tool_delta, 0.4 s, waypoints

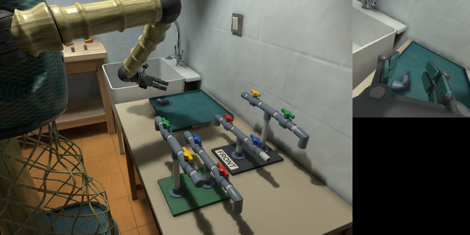R -97 523 1349, 73 47 50, 59 -5 -81, 67. Base. Camera 653, -1 48 88, 100 2 0

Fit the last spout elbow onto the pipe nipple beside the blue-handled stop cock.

R416491545501500506500 B500500500
